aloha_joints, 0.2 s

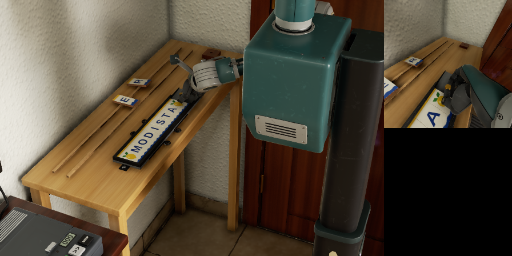R joints 0 57 -27 102 1 -69 134, 486 -425 18, 50 4 -86, 13 -99 3, 2, tips 18 34 105, 18 58 108, 6 45 63, -10 43 56, -22 42 51. Torso joints 783. Base. Camera -218 1095 1082, 33 -75 -58, -92 -39 -2
[0.000, 0.997, -0.468, 1.778, 0.014, -1.200, 2.343, 0.02, 0.018, 0.034, 0.105, 0.018, 0.058, 0.108, 0.006, 0.045, 0.063, -0.010, 0.043, 0.056, -0.022, 0.042, 0.051, 0.783, 0.000, 0.000, 0.000]

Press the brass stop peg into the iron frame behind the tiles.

[-0.001, 0.987, -0.474, 1.766, 0.006, -1.194, 2.344, 0.00, 0.019, 0.046, 0.100, 0.021, 0.044, 0.100, 0.006, 0.045, 0.063, -0.010, 0.043, 0.056, -0.022, 0.042, 0.051, 0.783, 0.000, 0.000, 0.000]
